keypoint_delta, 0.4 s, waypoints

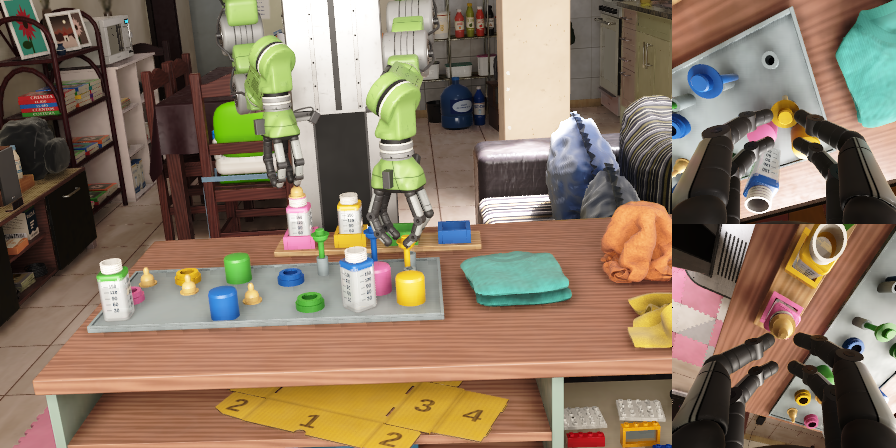R -143 433 1717, 1 100 -4, 40 -4 -91, 20, tips 19 -17 146, 18 19 147, -18 12 147, -18 -15 147. L 80 489 1452, 0 100 0, 87 0 -48, 22, tips 18 18 146, 18 -20 146, -18 -19 146, -18 19 146. Base. Camera 594, -2 30 95, 100 8 0

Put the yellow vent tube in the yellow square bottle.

R430499439472500497528501511t500493500i500506500m500513500r500491500 L501500500495500502503500497t500499500i500500500m500506500r500494500 B500500500
